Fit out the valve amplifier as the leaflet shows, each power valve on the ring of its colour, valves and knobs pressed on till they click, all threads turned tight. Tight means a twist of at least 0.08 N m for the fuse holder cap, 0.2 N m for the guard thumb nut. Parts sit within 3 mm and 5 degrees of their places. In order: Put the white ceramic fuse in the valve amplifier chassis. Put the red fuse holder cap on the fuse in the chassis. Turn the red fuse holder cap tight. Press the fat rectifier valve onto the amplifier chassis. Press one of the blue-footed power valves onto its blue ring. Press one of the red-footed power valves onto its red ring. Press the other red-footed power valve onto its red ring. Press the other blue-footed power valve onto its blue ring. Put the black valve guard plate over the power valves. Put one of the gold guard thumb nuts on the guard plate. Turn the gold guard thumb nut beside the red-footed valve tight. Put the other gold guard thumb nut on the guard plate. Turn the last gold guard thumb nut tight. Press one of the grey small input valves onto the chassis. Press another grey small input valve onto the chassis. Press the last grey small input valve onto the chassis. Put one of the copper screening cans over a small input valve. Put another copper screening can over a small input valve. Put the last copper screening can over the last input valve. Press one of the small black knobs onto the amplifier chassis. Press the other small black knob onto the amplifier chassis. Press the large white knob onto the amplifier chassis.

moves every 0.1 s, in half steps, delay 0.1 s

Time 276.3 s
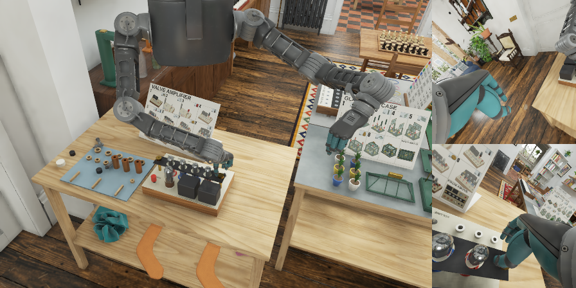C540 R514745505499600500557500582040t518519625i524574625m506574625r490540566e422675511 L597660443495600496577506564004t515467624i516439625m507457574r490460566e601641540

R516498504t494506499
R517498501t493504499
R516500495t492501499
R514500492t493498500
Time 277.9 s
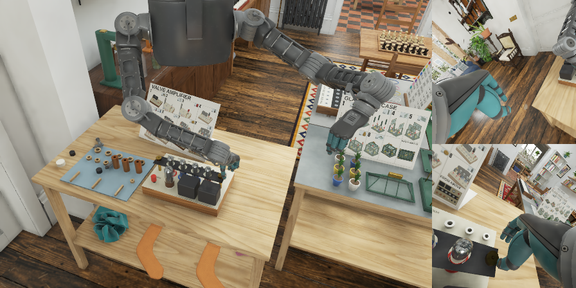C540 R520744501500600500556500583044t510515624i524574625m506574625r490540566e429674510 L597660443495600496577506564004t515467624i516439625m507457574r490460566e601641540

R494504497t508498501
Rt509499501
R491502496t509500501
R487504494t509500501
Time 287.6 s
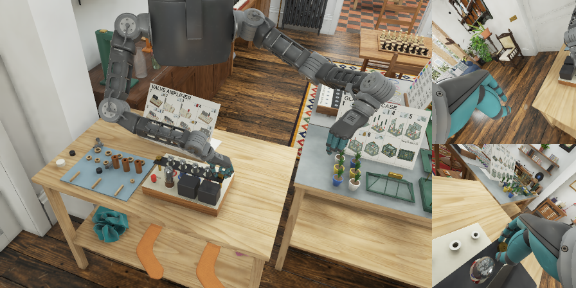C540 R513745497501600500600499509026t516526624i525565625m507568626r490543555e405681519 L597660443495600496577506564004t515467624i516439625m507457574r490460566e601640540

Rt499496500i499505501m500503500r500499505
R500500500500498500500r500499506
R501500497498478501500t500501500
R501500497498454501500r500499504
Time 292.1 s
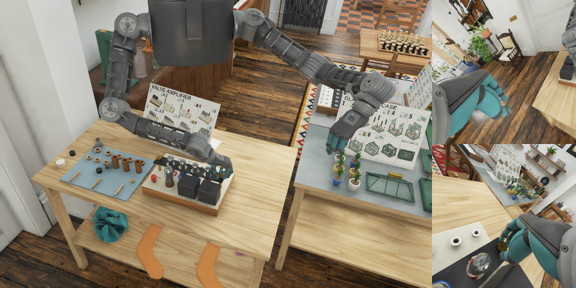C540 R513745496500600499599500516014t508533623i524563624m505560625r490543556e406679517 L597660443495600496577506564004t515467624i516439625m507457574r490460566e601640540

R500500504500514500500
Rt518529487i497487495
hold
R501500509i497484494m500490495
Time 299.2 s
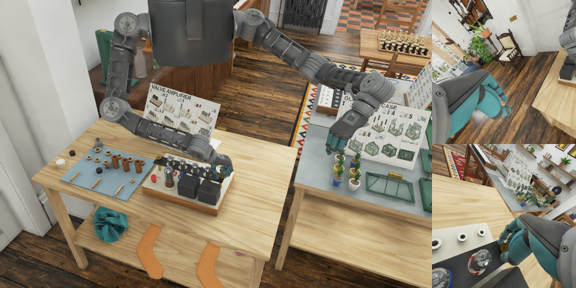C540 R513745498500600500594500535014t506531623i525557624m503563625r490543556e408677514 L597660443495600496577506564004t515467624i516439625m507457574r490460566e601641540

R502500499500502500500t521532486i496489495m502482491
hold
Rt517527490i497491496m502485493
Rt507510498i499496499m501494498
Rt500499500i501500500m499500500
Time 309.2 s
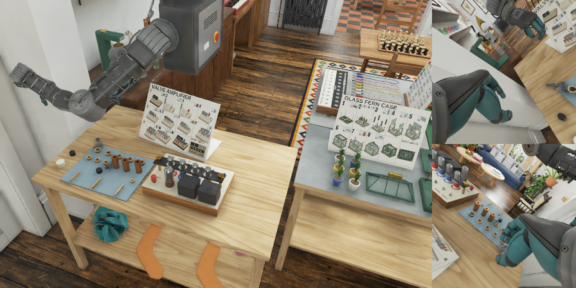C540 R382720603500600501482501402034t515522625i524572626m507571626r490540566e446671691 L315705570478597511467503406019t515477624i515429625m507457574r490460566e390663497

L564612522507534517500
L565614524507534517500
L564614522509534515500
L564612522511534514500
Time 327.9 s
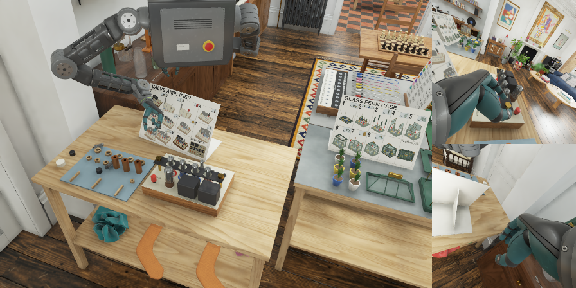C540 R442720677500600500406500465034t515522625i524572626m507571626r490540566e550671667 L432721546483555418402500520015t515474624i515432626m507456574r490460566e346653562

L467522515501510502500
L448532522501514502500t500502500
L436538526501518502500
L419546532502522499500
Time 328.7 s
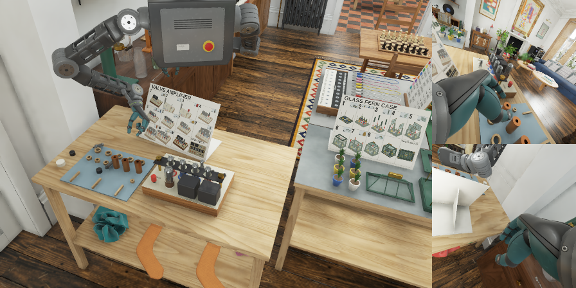C540 R442720677500600501406501465034t515522625i524572626m507571626r490540566e550671667 L407736556465557426409500542019t515477624i515429626m506456574r490460566e345655567

L401558540503528501500
L401558540503528498500
L400558538503528498500
L400556538503528498500
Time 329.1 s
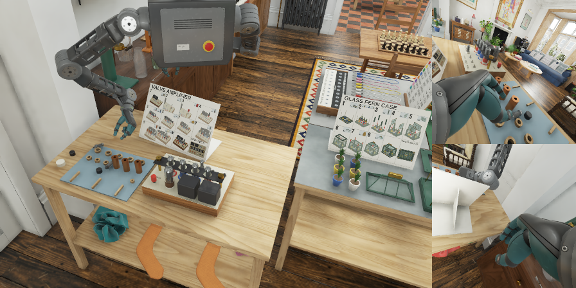C540 R442720677500600501406501465034t515522625i524572626m507571626r490540566e550671667 L385748565451559435420500560019t515477624i515429626m506456574r490460566e346659571

L403554536503528498500
L413548533503526498500
L428542528503522498500
L449530521502516499500
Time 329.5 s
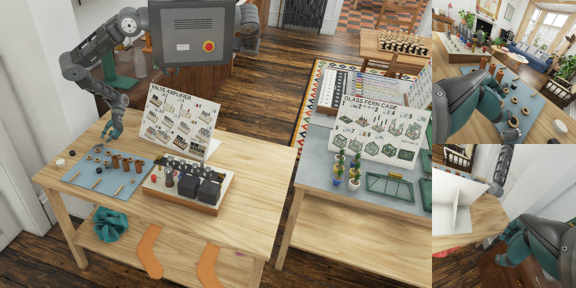C540 R442720677500600501406501465034t515522625i524572626m507571626r490540566e550671667 L365760573441561446433500574019t515477624i515429626m506456574r490460566e348663576

L468520512502510499500
L482510506
L494502501500502500500
hold
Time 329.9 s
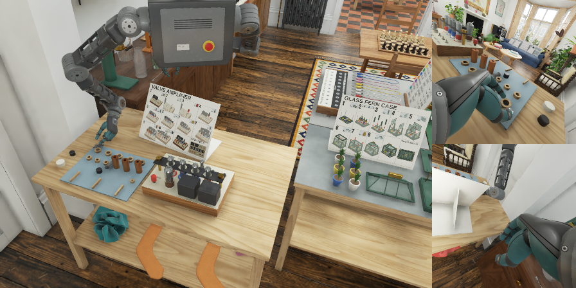C540 R442720677500600501406501465034t515522625i524572626m507571626r490540566e550671667 L356764576438562452439500579019t515477624i515429626m506456574r490460566e349665578

hold
L503506501
L503512501502500499500
L505520504
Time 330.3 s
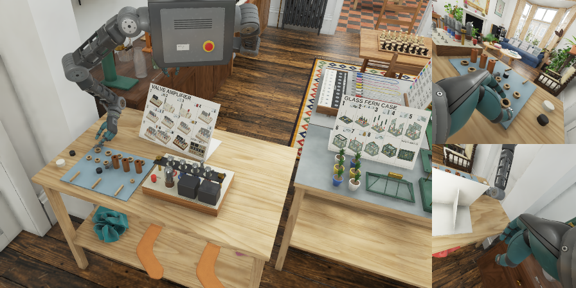C540 R442720677500600500406501465034t515522625i524572626m507571626r490540566e550671667 L357765576437561452439500579019t515477624i515429626m506456574r490460566e350665578

L505526504502502499500
L505530504
L504528502
L501522502
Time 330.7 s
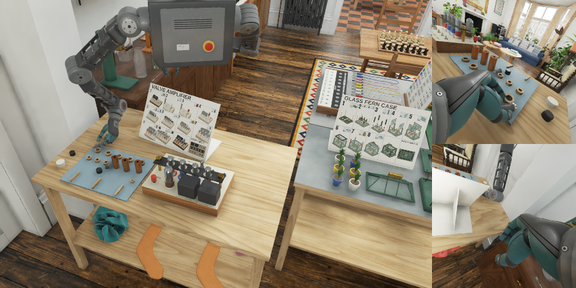C540 R442720677500600500406501465034t515522625i524572626m507571626r490540566e550671667 L357770577438562453440500580019t515477624i515429626m506456574r490460566e352669579

L500514500
L499508498
hold
hold
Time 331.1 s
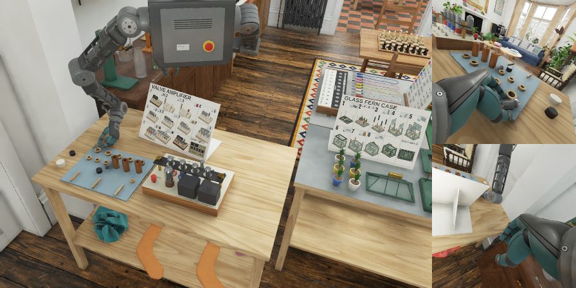C540 R442720677500600500406501465034t515522625i524572626m507571626r490540566e550671667 L358773577438562453440500580019t515477624i515429626m506456574r490460566e354671580

hold
Lt500495500i500506500
hold
Lt500495500i500506500
Lt500496500i500506500
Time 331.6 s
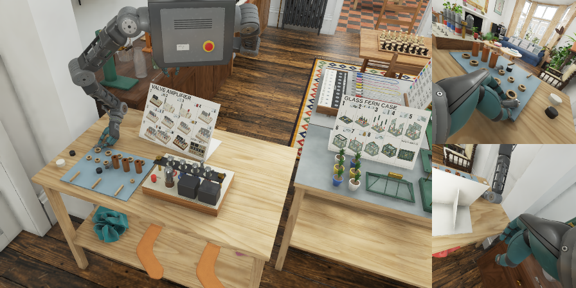C540 R442720677500600500406501465034t515522625i524572626m507571626r490540566e550671667 L358773577438562453440499580012t515473624i516434626m506456574r490460566e354671580

Lt500496500i500506500
Lt500496500i500507500
Lt500497499i500505498
L500500500t501488496i502513495m500500498r500500498
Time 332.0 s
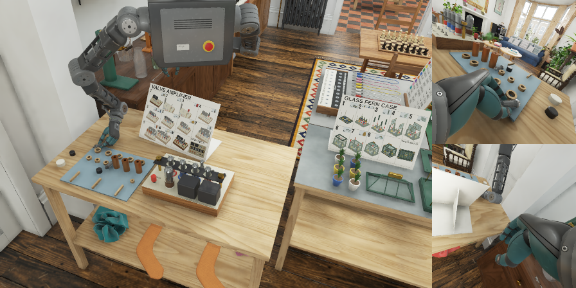C540 R442720677500600500406501465034t515522625i524572626m507571626r490540566e550671667 L358773577438562453440500580008t515471625i515439627m506456574r490460566e354671580

Lt502479493i504520492m500500497r500500497
Lt502483495i503515495m500500497r500500497
Lt501490497i501509497m500500497r500500497
Lm500500497r500500497
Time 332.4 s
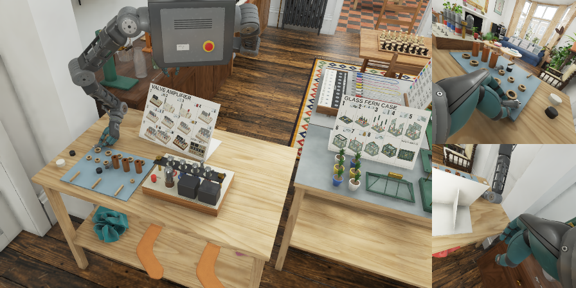C540 R442720677500600500406501465034t515522625i524572626m507571626r490540566e550671667 L358773577438562453440499580006t515470624i517441626m507456571r490460563e354671580

Lm500500497r500500497
Lm500500497r500499497
hold
L500496500t502490498m500500497r500499498
L500488500
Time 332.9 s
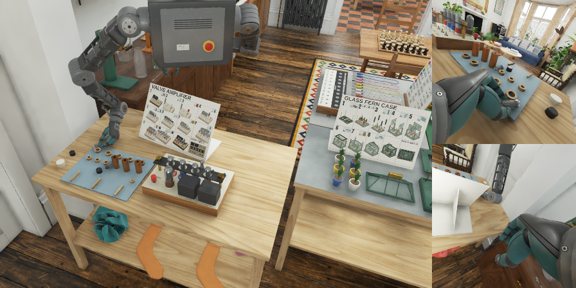C540 R442720677500600500406501465034t515522625i524572626m507571626r490540566e550671667 L358773577438562453440499580007t515470624i516441625m507456567r490459558e354671580

L508478498502502499500m500500497r500499498
L518468492504504495500
L538460482508510490500
L561456473511516484500
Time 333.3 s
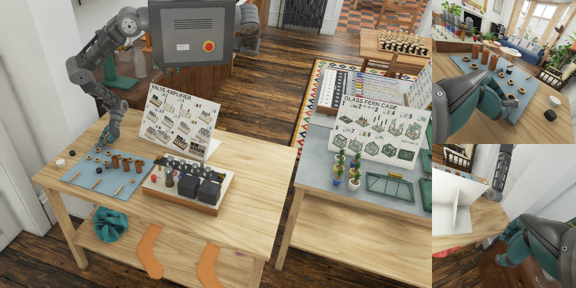C540 R442720677500600500406500465034t515522625i524572626m507571626r490540566e550671667 L360769577438564455441499581007t515470624i516441625m507456564r490458556e352668578

L585456464515522477500
L604460455516526472500
L614462449516528468500
L618464449515530466500
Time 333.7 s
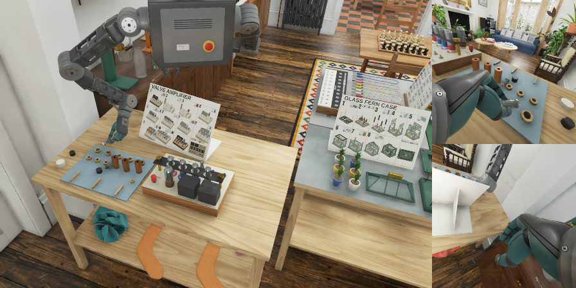C540 R442720677500600500406500465034t515522625i524572626m507571626r490540566e550671667 L376761570443577471454498589007t515470624i516441625m507456563r490458556e347660573

L618464449512530465500t502487496i502511496m500499499r500499500
L618464449511530463500t501489497i501509497
L617464450508530463500t502487496i502511496
L615466451506530464500t501489497i501510497
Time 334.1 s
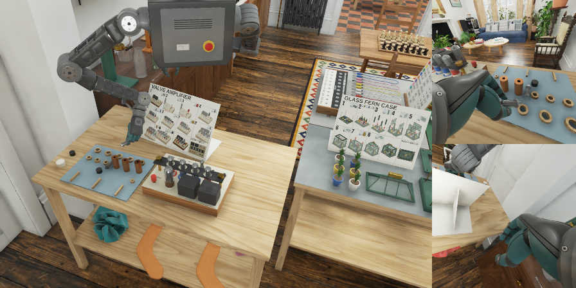C540 R442720677500600500406501465034t515522625i524572626m507571626r490540566e550671667 L402754560460591490474499596007t515470624i516440625m507455563r490457556e349660568

L616466452505528462500t502487496i502513496
L616466452504530463500t502485495i502515495
L614466453501530462500t502482494i503518493
L616466452498530462500t502481493i504520492
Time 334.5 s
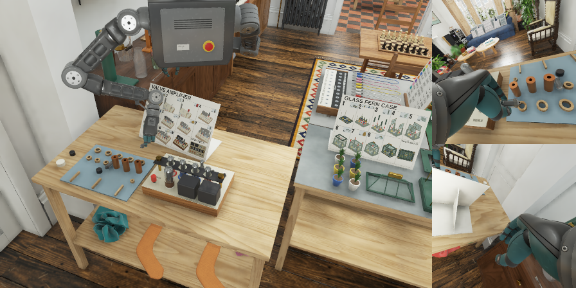C540 R442720677500600500406501465034t515522625i524572626m507571626r490540566e550671667 L427747550485599500495499600006t516469624i516440626m507455562r490457556e355667563

L614466453496530463500t502479493i504522491
L615466455496530463500e565546480
L616468457494530462500e570546482
L615468455490530464500
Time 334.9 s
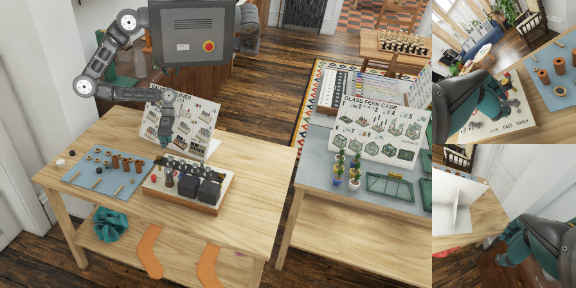C540 R442720677500600500406501465034t515522625i524572626m507571626r490540566e550671667 L452740541512599499517499599006t516469624i516440625m507455562r490457556e367677559

L615468455489530465500
L616468457488530463500
L614470458484530465500
L611474460483528468500e597530499
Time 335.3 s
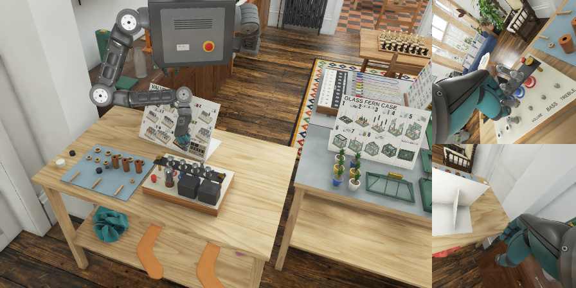C540 R442720677500600500406501465034t515522625i524572626m507571626r490540566e550671667 L477733531536592487538498593006t516469624i516440625m507455562r490457556e385686557

L602488465483526471500e591522500
L582506470486522476500
L557534483490514483500
L532562491494508490500
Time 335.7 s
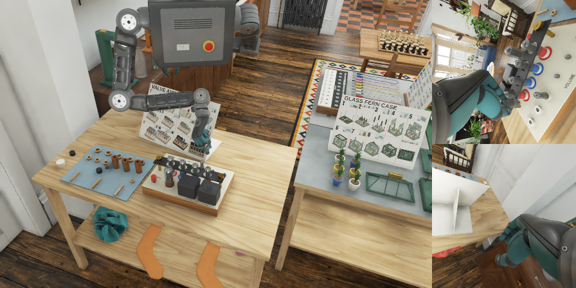C540 R442720677500600500406501465034t515522625i524572626m507571626r490540566e550671667 L499730522550581469555499584006t516469624i516440625m507455562r490457556e403692558

L514578496
L503578498
L498564501499500498500
L497546502
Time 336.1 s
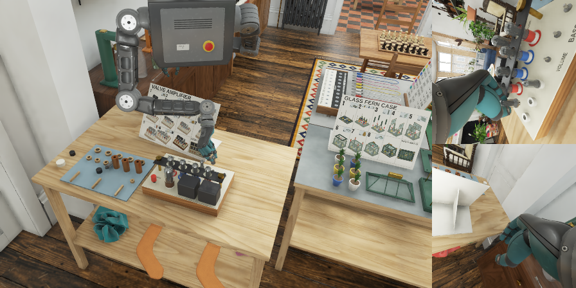C540 R442720677500600500406501465034t515522625i524572626m507571626r490540566e550671667 L504744521552578465558499582006t516469624i516440625m507455562r490457556e408693561

L499526503t501482494i503518493
L500510500t501489497i502512496
Lt500491498i501510497
L499500498501500502500t501491498
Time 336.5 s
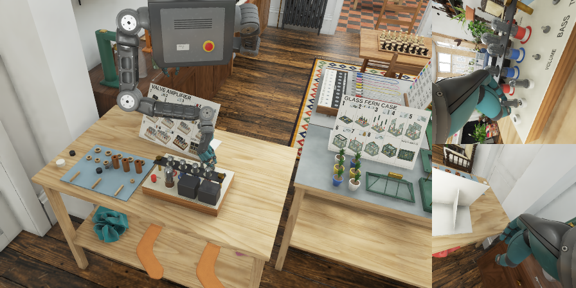C540 R442720677500600500406501465034t515522625i524572626m507571626r490540566e550671667 L503750521553577464558499582006t515469624i516440625m507455562r490457556e409694562

hold
Lt501490497
L500502500
L500506500498500501500
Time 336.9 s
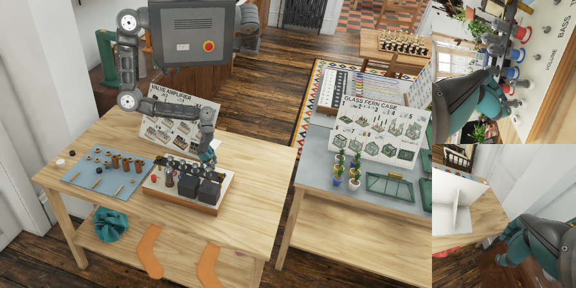C540 R442720677500600500406501465034t515522625i524572626m507571626r490540566e550671667 L503750521552578465558499582007t515469624i516440626m507455562r490457556e409694562

L503510501
L503510501
L500510500e501498495
L499510498
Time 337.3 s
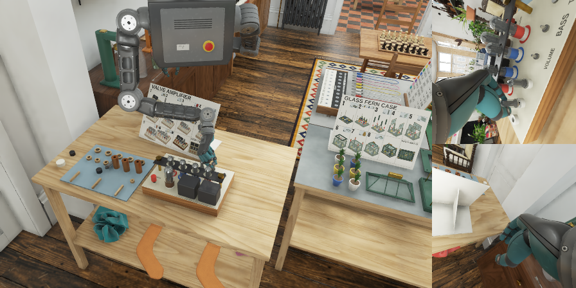C540 R442720677500600500406501465034t515522625i524572626m507571626r490540566e550671667 L504752521552578464558499582007t515469624i516440626m507455562r490457556e410694563

L499510498
L501510502
L500500500t502489497i502511496
L500498500500500500500t502487496i502513495
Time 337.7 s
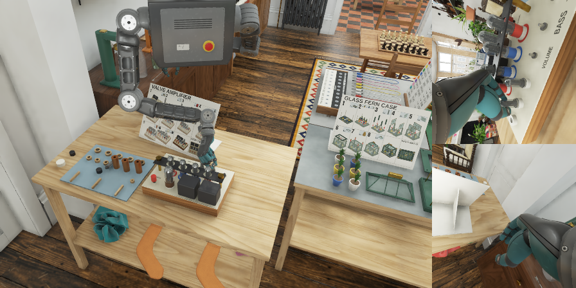C540 R442720677500600500406501465034t515522625i524572626m507571626r490540566e550671667 L504754521552577464558499582007t515469624i516440626m507455562r490457556e410694562

hold
Li502512496
hold
hold
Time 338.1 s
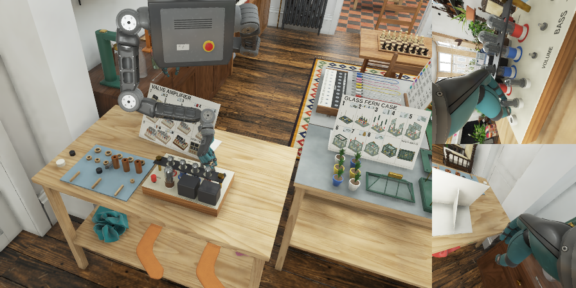C540 R442720677500600500406501465034t515522625i524572626m507571626r490540566e550671667 L504753521552577464558499582006t515469624i516441625m507455562r490457556e410694562

Lt501488497
L498500501t501487496i502514495
Lt501486496
Lt502486496
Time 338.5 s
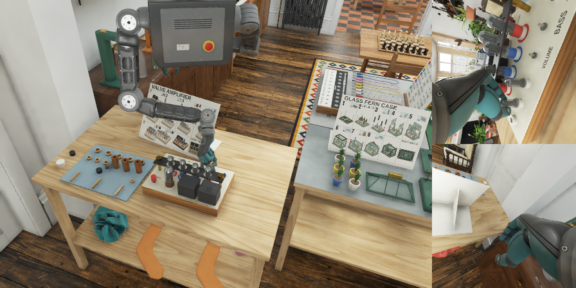C540 R442720677500600500406501465034t515522625i524572626m507571626r490540566e550671667 L504753521552577464558499582006t515469624i516440625m507455562r490457556e410694562

L500502500499500498500
L500504500
L498508501
L498510501t502485496i503515495
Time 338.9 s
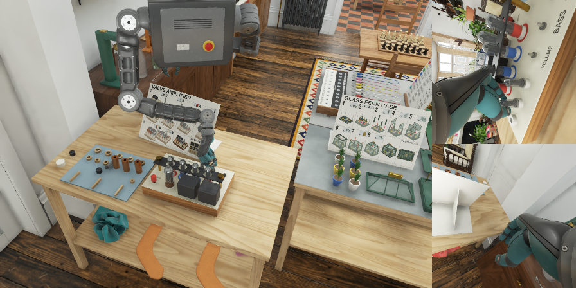C540 R442720677500600500406501465034t515522625i524572626m507571626r490540566e550671667 L504754521553577464558499582006t515469624i516440625m507455562r490457556e410694562

L497514502t503482494i503518493
L495516503t504478492i504521491
L495518503t505475490i505524489
L493520504t506473489i505527487
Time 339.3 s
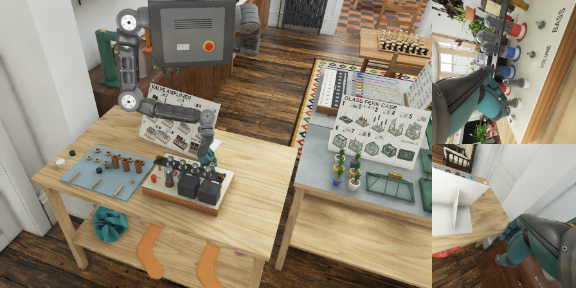C540 R442720677500600500406501465034t515522625i524572626m507571626r490540566e550671667 L504754521553576463558500582005t513468623i516441625m507455562r490457556e410694562

L491522505t507470487i506530485
L491522505t508470487
L492522507t507470487i506531484
hold
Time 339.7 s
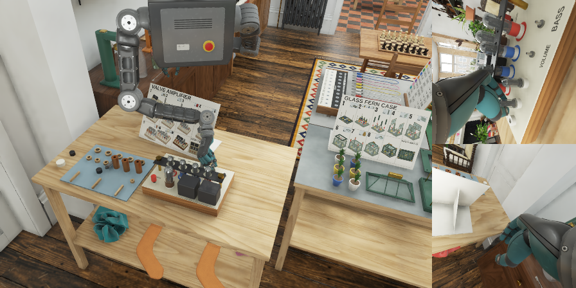C540 R442720677500600500406501465034t515522625i524572626m507571626r490540566e550671667 L504755520554576463557500582004t511467623i516441625m507455562r490457556e410694562

hold
L498500501500500500500
hold
hold
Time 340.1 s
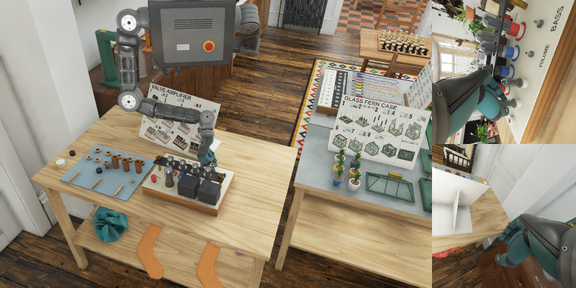C540 R442720677500600500406501465034t515522625i524572626m507571626r490540566e550671667 L504755521554576463557500582005t512468623i516441625m507455562r490457556e410694563

hold
hold
L500500500500500500500
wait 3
Lt503481493i503519492
Lt500497499i500503499
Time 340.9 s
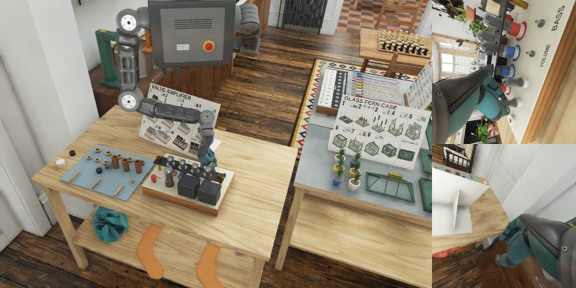C540 R442720677500600500406501465034t515522625i524572626m507571626r490540566e550671667 L504755521554576462557500582005t513468623i516441625m507455562r490457556e410694562

Lt500502500i500498500
Lt500503500i500496500
Lt501505500i500494500m500500502r500501502
Lt502505500i499494500r500501505
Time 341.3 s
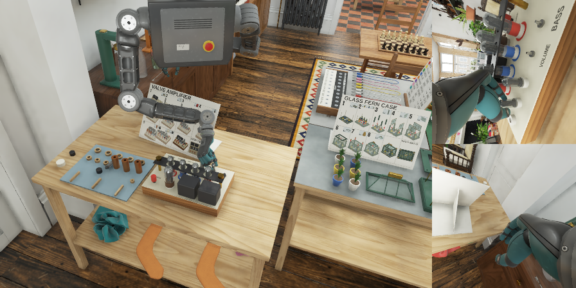C540 R442720677500600500406501465034t515522625i524572626m507571626r490540566e550671667 L504755521554576463557500582010t513471624i516438625m507455562r490457556e410694562

Lt502503500m500502507r500503506
Lt501500500m500502508r500502506
Lm500502505r500501505
Lt501499501m500501503
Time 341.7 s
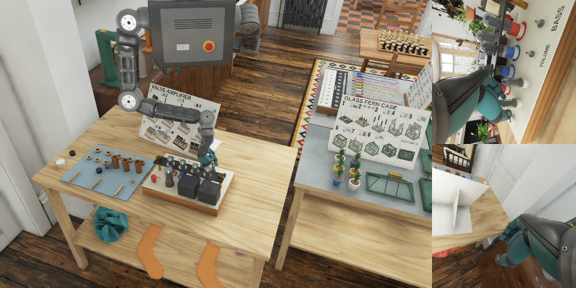C540 R442720677500600500406501465034t515522625i524572626m507571626r490540566e550671667 L504755521554576463557500582015t514475624i515432625m507457570r490460563e410694562

Lm499500502
Lr500500501
Lm500499502
L498502501t500503500i500497500
L495506503501500502500
L493498504504500502500m500499501
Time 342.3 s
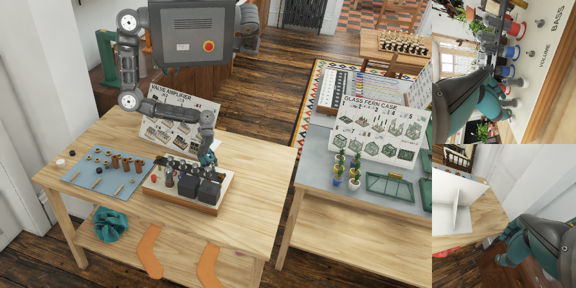C540 R442720677500600500406501465034t515522625i524572626m507571626r490540566e550671667 L504755521554576463557500582015t515475625i515431625m507457573r490460566e410694562

L494476501
L492456502506502499500
L486446504514502496500
L475448508524502490500
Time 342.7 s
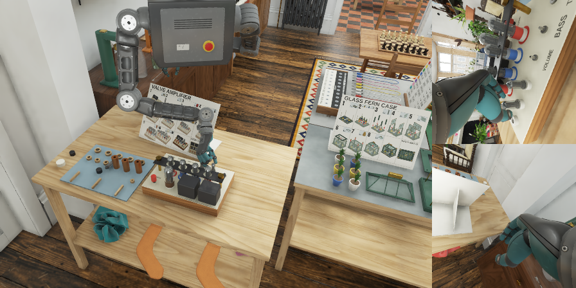C540 R442720677500600500406501465034t515522625i524572626m507571626r490540566e550671667 L502751521553577465558498582019t515477625i515429625m507456574r490460566e408694562

L459460513536504486500
L447472517544504481500
L440484519551504477500
L436490522555504475500e410472502
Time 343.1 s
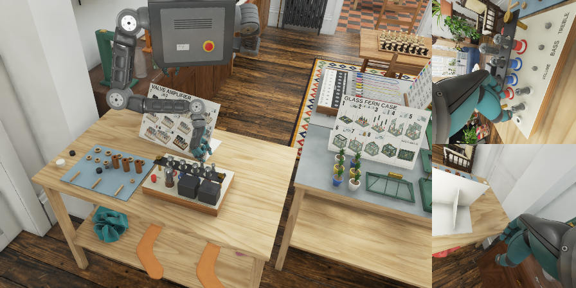C540 R442720677500600501406500465034t515522625i524572626m507571626r490540566e550671667 L495742525560578482558473577019t515477625i515429625m507456574r490460566e396692563

L434494523554504473500e409466503
L436494522553506471500e410460505
L434496523554506470500e412454508
L432496522549506473500
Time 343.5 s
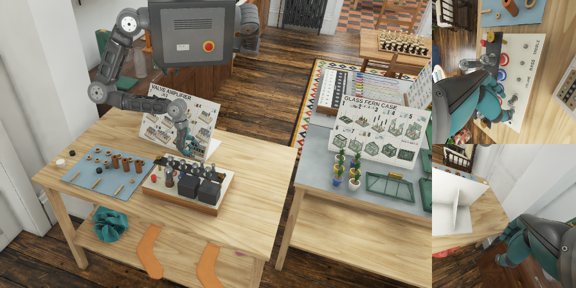C540 R442720677500600500406500465034t515522625i524572626m507571626r490540566e550671667 L482740530574567508552436557019t515477625i515429625m507456574r490460566e377685564

L423498520541510483500
L414500516532514495500e428436496
L405504512521518511500e434434490
L395508504513520525500
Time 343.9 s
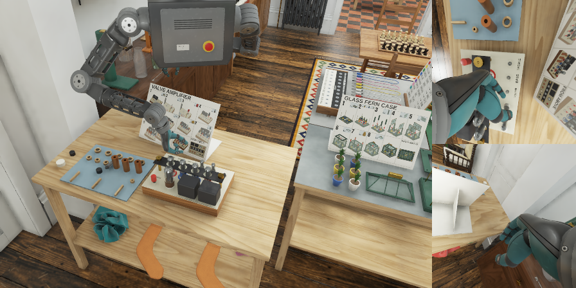C540 R442720677500600501406500465034t515522625i524572626m507571626r490540566e550671667 L467739535583553520545417531019t515477625i515429625m507456574r490460566e361674565

L389512505510522536500
L385512503509522543500
L384512501509522546500
L385512498511522547500
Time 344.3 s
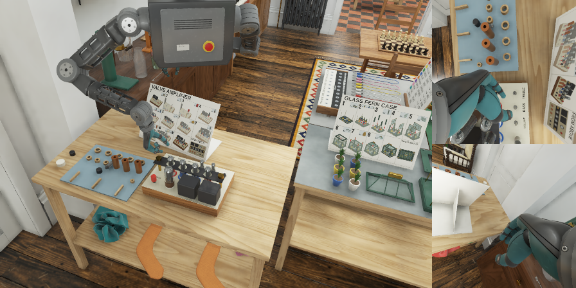C540 R442720677500600501406500465034t515522625i524572626m507571626r490540566e550671667 L443741536571569512567428516019t515477625i515429625m507456574r490460566e351663565

L385512498516522546500
L386514495519524544500
L386514495522524541500
L384516496525524539500
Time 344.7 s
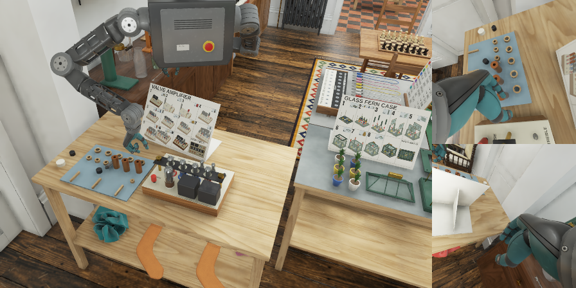C540 R442720677500600500406500465034t515522625i524572626m507571626r490540566e550671667 L418744535547587511588453497019t515477625i515429625m507456574r490460566e347657565

L383516495530522538500
L388516494530522536500
L394520493530522531500e508502482
L405530496529520525500
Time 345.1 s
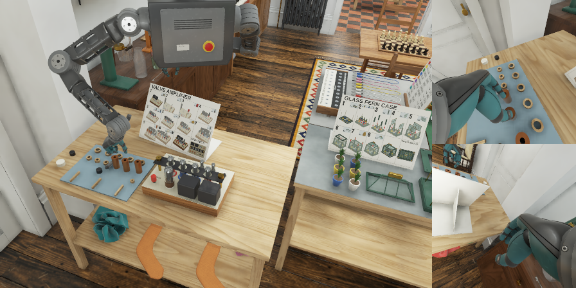C540 R442720677500600500406500465034t515522625i524572626m507571626r490540566e550671667 L393748535525594523595481474019t515477625i515429625m507456574r490460566e346654563

L424542496523514519500
L449554500517510513500
L472558500510506508500
L487554501
